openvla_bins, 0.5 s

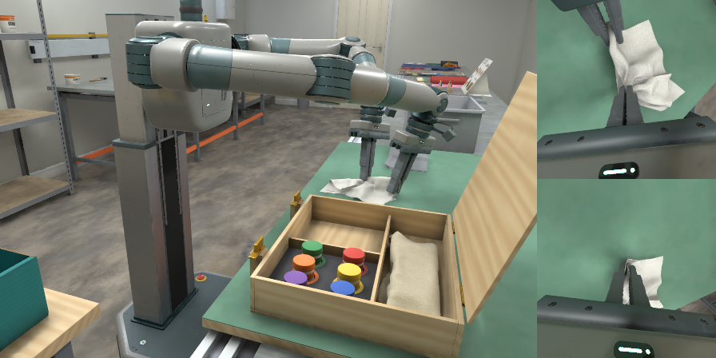R 357 27 1147, -26 90 35, -81 -1 -59, 10. L 295 -7 1229, -8 99 9, -84 -2 -54, 3. Base. Camera 447, 1 -94 -35

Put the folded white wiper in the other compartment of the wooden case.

136 117 142 128 120 124 13 132 118 140 128 119 125 1 128 128 128
